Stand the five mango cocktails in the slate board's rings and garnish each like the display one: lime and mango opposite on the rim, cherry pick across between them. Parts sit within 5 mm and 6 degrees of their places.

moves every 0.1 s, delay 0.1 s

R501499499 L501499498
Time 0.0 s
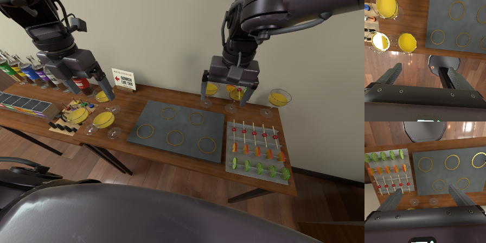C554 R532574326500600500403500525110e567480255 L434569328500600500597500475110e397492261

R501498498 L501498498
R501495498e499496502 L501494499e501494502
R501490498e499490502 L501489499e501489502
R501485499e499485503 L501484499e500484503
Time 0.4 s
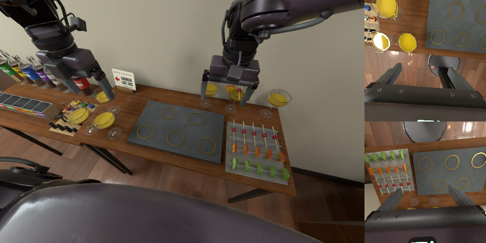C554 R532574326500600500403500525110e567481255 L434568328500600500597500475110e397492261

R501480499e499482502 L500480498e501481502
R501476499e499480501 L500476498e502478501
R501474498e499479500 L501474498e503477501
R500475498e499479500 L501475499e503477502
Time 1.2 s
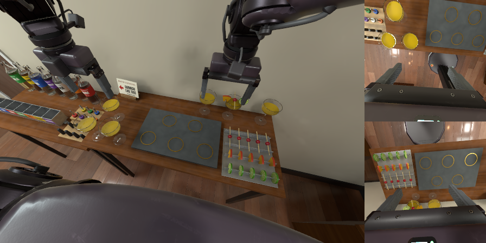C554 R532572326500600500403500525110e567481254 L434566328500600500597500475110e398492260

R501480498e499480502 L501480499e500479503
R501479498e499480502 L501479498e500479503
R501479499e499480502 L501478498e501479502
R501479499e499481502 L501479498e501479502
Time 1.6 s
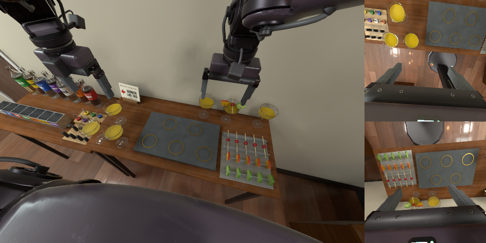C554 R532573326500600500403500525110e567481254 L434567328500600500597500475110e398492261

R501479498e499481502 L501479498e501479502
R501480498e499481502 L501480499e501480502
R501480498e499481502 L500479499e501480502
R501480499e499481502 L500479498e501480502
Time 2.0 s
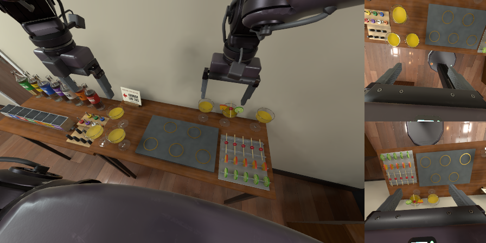C554 R532572326500600500403500525110e567481254 L434567328500600500597500475110e398492260

R501480499e499481502 L501480498e501480502
R501481498e499481503 L501481498e501480503
R501480498e499480502 L501479498e501479503
R501479498e499480502 L501478498e501479503
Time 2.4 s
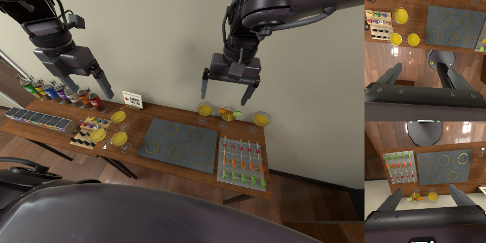C554 R532573326500600500403500525110e567480254 L433567328500600500597500475110e398491260

R501479498e499480502 L501479498e501479503
R501481498e499481503 L501481499e500479503
R501484499e500482505 L501484499e499481504
R501489499e500486505 L501488498e499485504
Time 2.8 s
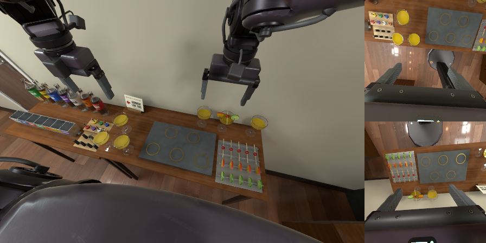C554 R532573326500600500403500525110e567481254 L434567328500600500597500475110e398492261

R501494498e499493503 L501494498e500492503
hold
hold
hold
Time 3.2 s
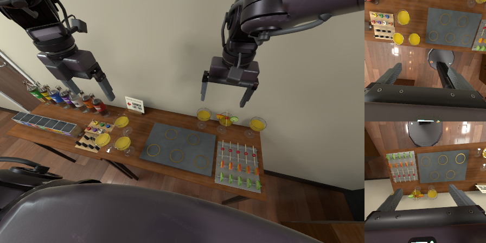C554 R532575326500600500403500525110e567480255 L434569328500600500597500475110e397492261

hold
hold
R500499499500501501500
R500499500500503501500
R500500500501505502500
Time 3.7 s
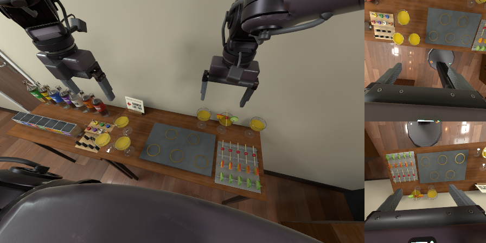C554 R532574326500600500403500525110e567481255 L434569328500600500597500475110e397492261

R500500501501507503500
R500500501501510503500
R500501502501512504500
R499501502500514505500
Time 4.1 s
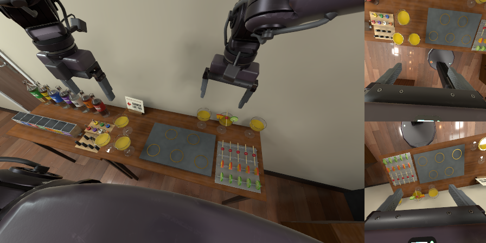C554 R531575327496600501407496536110e570482256 L434569328500600500597500475110e397492261

R499501503500516506500
R500501505500518506500
R501501505499520507500
R501501506499523508500e517509506
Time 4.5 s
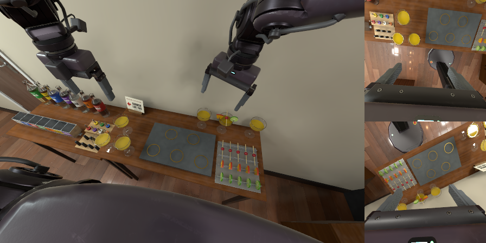C554 R531576329488599503419489557110e577485258 L434569328500600500597500475110e397492261

R502502507498525509500e518511505
R503502507497527509500
R504502508497529510500
R506502509496531510500
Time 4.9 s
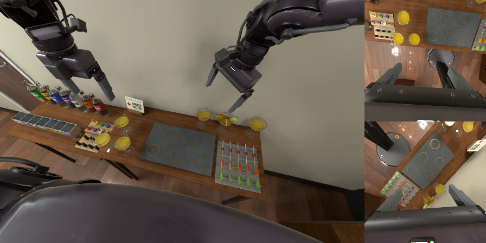C554 R531577333476597507452482586110e585489260 L433569328500600500597500475110e397492261

R508503509494533511500
R510503510493534512500
R512504511492536513500
R516505511491538513500
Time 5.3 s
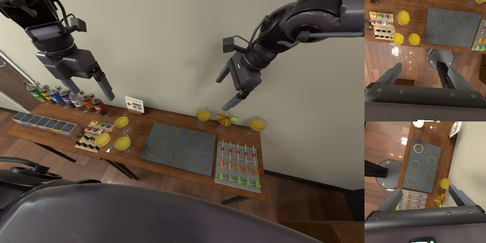C554 R535578338465593513504487599110e597497261 L433569328500600500597500475110e397492261

R519506510489539513500
R521507510488540514500
R524509510487541515500
R527510510486542516500
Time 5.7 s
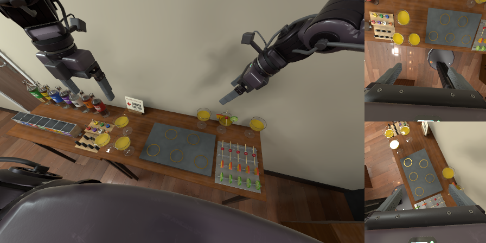C554 R543581343456587522560510579110e608508259 L433569328500600500597500475110e397492261

R530512509485543516500
R533514507484543516500
R536516505484544516500
R539518502483544517500
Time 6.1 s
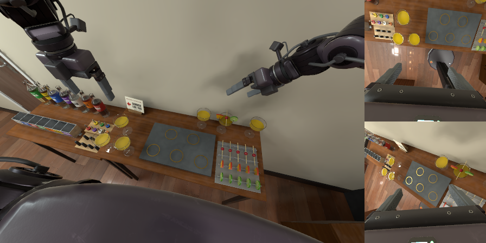C554 R557588347453582533588542522110e617520254 L433568328500600500597500475110e396492261

R541519500483544517500
R544521498483545517500
R545522494483545517500
R547524490484545517500
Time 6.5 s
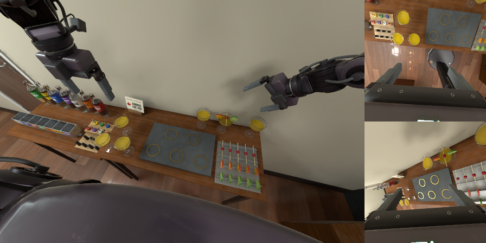C554 R575597347458580543565560453110e624531246 L433568328500600500597500475110e396492261

R548524488484545517500
R548525484485544516500
R548525481486543516500 L499499499
R549525477486543515500
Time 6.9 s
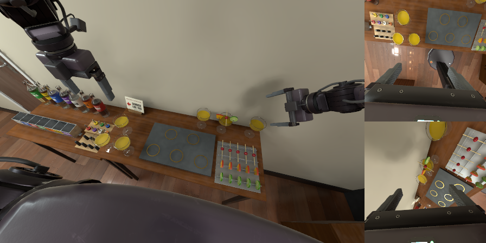C554 R594606343467581549511555417110e628540234 L433568328500600500597500475110e396492261

R548524474487542514500
R546523471489542513500
R544522468490540512500
R543521466491539512500
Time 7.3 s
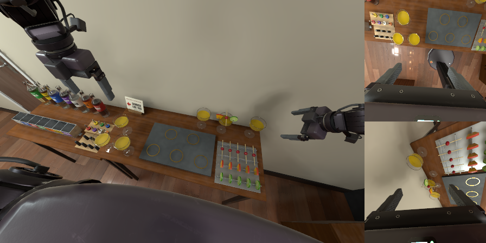C554 R617619330483585550440531426110e629546222 L433568328500600500597500475110e396492261

R541519465492538511500
R538517464492536509500
R536514464493534507500
R533513464495532506500
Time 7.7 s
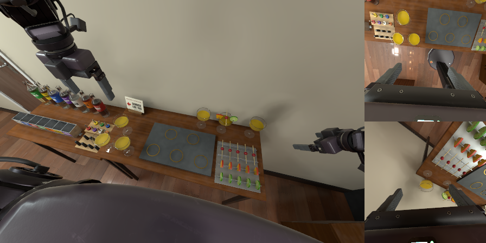C554 R633626316494588547408514463110e628549211 L433568328500600500597500475110e396492261

R530511464496530506500
R527509464496528505500e497498484
R525507467497525504500e497496486
R522506469497523503500e496496488 Le500500503
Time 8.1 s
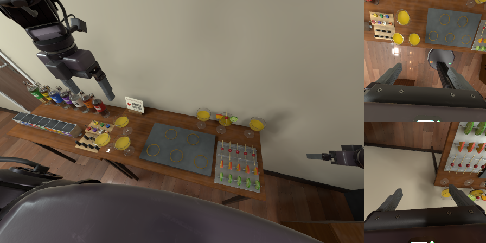C554 R647632301507591540400504508110e626550202 L433569328500600500597500475110e396492261

R519505472497521502500e498498490
R516503475498518501500e498499491
R513501478499516501500e498498491
R510501481499513501500e498498493
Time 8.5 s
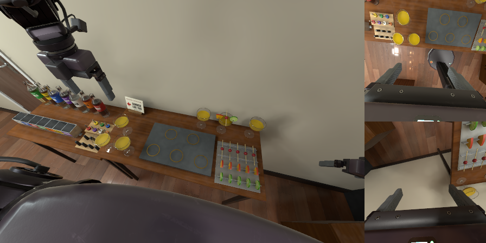C554 R657635287516593533409501542110e624548197 L433569329500600500597500475110e396492262

R508500484499510501500e499499496
R506500488500507500500e499499498
R503500493500504500500
R500499497
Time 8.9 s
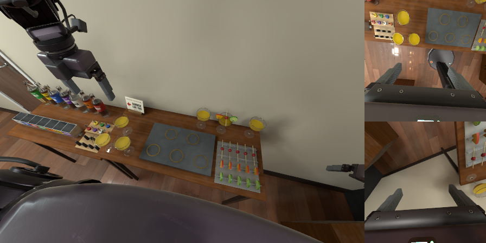C554 R661635281519594530416500554110e623548194 L433569329500600500597500475110e396492262

hold
hold
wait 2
R498498498
R497498498
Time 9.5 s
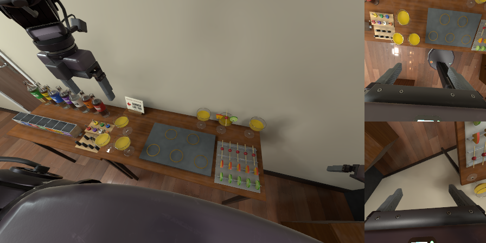C554 R661635281519594529416500555110e623548194 L433569329500600500597500475110e396492262

hold
hold
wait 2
L497501500501500499500
L493502502502499498500
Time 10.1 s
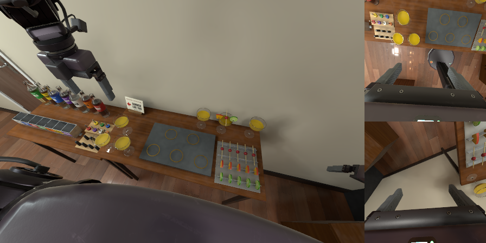C554 R660635281519594529416500555110e623547193 L433569329500600500597500475110e396492262

L489503504503498496500
L485506507504497495500
L483509509504497494500
L482513510504497492500
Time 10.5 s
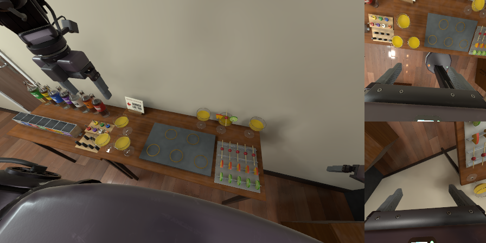C554 R660635281519594529416500555110e623547194 L429571332506600505598495479110e391496260

L483517511505496491500
L484522512506497491500e477534497
L487527513505498491500e476539500
L493533514505498491500e479542505
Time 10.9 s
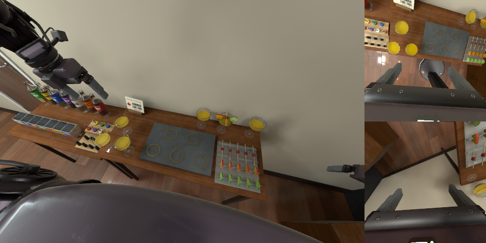C554 R660635281519594529416500554110e623548194 L423578336518598511597484482110e382508258

L500538515504500491500e481544509
L509541515504502492500e485547514
L518543515503503493500e489548519
L528543515503505494500e494546524
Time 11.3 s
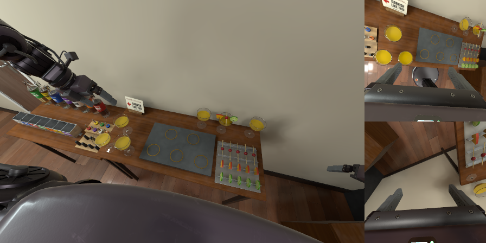C554 R661635281519594529416500555110e623547194 L425596344533593517594471480110e374527262

L536542514503508495500e499543529
L543540512504510497500
L548536511504511500500
L550533508504513502500e515535539
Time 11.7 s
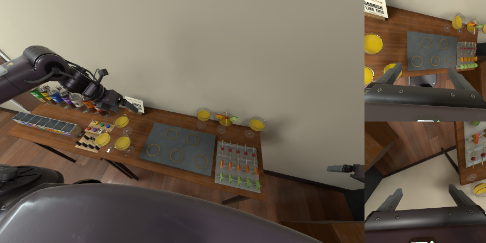C554 R660635281519594529416500555110e623547193 L439613350540590517589466469110e374546274

L551528507505514503500e519520540
L549523506506514505500e522511540
L544521503506514506500e524508538
L539517502507514507500e524505534
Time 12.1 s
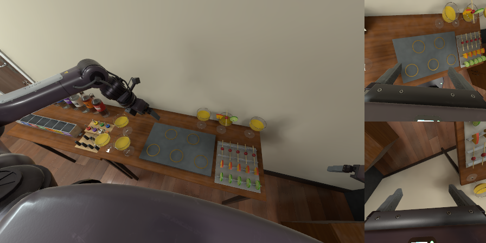C554 R660635281519594529416500555110e623547193 L461626353539591515582473449110e382557291

L533513501507513507500e524503530
L527510501507512507500e523501526
L521508502507510507500e521499522
L516506502506508506500e519495519
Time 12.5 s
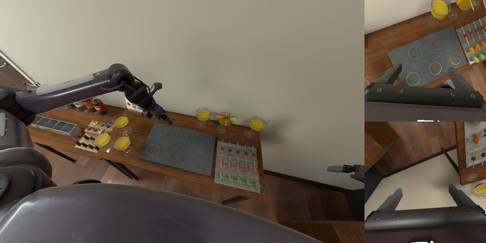C554 R660635280519594529416500555110e622547193 L476632354532593517571488431110e391558303

L512504501505507505500e516496515
L508502501504505504500e510497510
L503501500502503502500
hold
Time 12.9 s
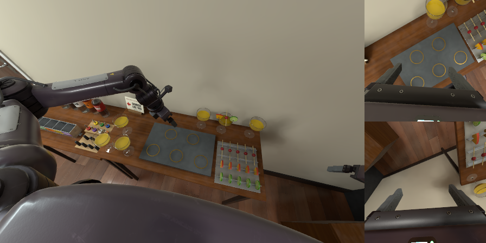C554 R660635280519594529416500555110e622548193 L483635355526594521564500423110e398557309

L499500498500500500500
hold
hold
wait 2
L498499499
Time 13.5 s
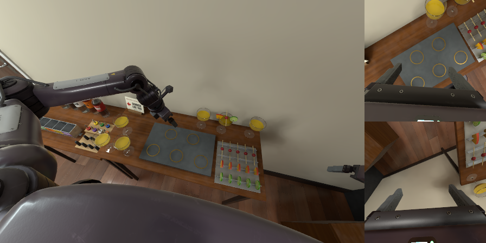C554 R660635280519594529416500555110e622547193 L483635355526594521564500423110e398556310

L497499498
hold
hold
hold
B501502503
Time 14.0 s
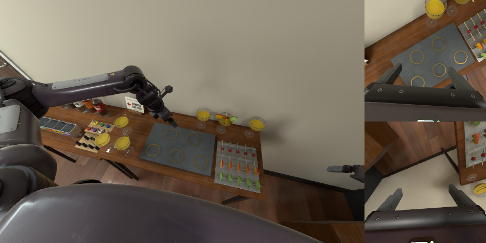C554 R660635280519594529416500555110e623547193 L483635355526594521564500423110e398556310

B502509514
B505520531
B507531548
B509539558
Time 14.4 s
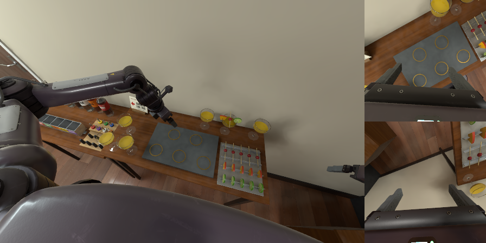C554 R659636281518594529416499555110e619547197 L482634355526594522564500423110e393556310

B509541562
B509539559
B508533550
B505523535
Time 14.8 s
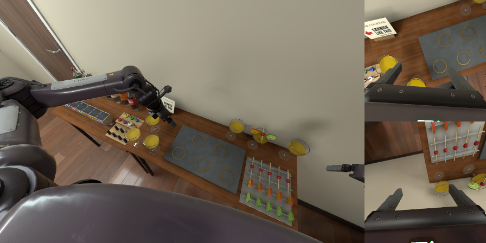C554 R660634280519594529416501554110e624547191 L482636355527594521564499423110e399556307

B502510517
hold
L505498498
hold
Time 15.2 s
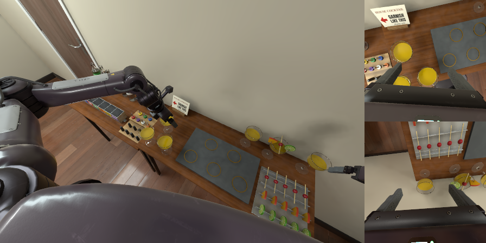C554 R661634279519594529416500555110e624547192 L484635354527594521563499423110e400556309

hold
hold
hold
hold
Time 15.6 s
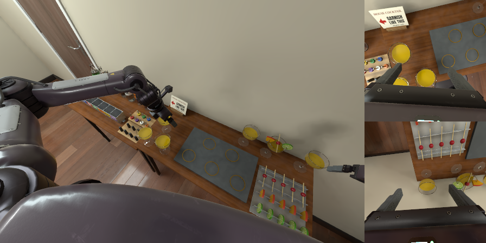C554 R660635281519594529416500554110e622547193 L482635355526594521564500423110e397556310

hold
hold
L498508495500503500500
L495519491500506500500
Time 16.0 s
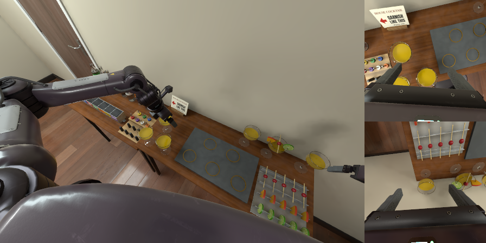C554 R660635280519594529416500555110e623547193 L483635355526594521564500423110e398556310

L491531485500509500500
L489539481500512500500
L489542479501513499500
L490539480501512499500
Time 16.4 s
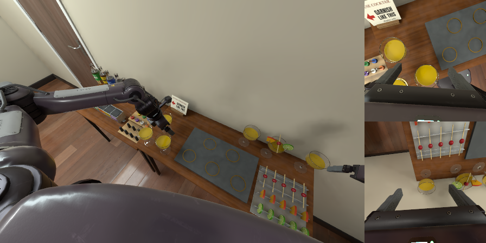C554 R660635280519594529416500554110e622547193 L480645350528594518555500416110e395560307

L493528485500509500500
L495516492500505500500
L497507496
hold
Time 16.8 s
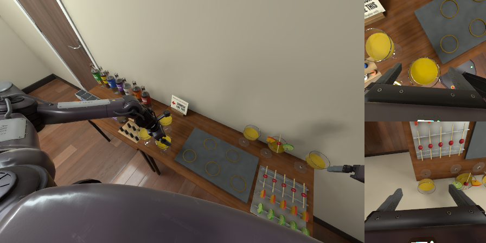C554 R660635281519594529416500555110e623547193 L477660344531594514540500409110e394564304

hold
L496500499
L494502498
L496506498
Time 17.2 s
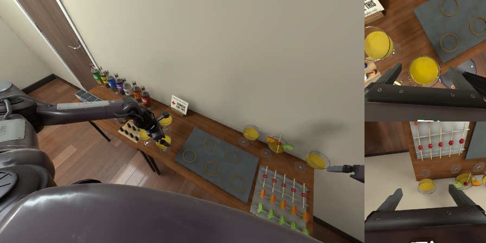C554 R660635280519594529416500555110e623547193 L476661343531594514540500408110e393564303

L498510499e504501504
L499514500
L499517500
L499519498
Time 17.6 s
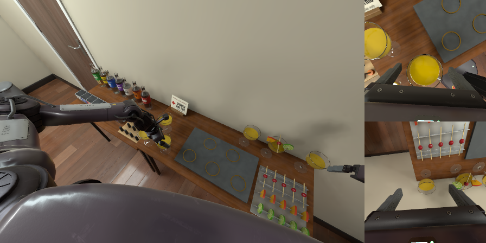C554 R660635281519594529416500555110e623547193 L476666343531594514540500409110e394565304

L499519499
L498516499
L498512499
L499507499
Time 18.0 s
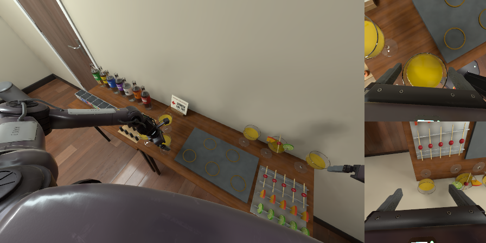C554 R660635280519594529416500555110e623547193 L476673343531594514540500409110e396569305

hold
hold
L499499499500501500479
hold
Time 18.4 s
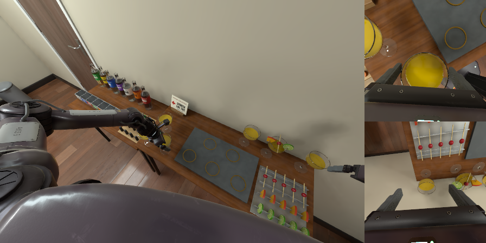C554 R660635280519594529416500555110e623547193 L476675343531594514540500408110e396570305

hold
hold
hold
hold
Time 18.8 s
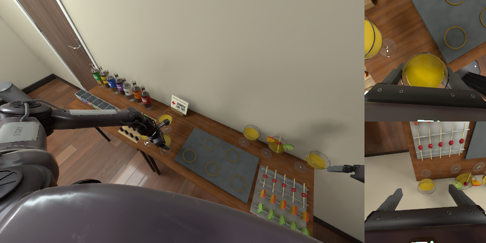C554 R660635280519594529416500555110e623547193 L476675343531594513540500408094e397569305

L499498499501499500493
L499491499
L501482499500500500500
L508480496
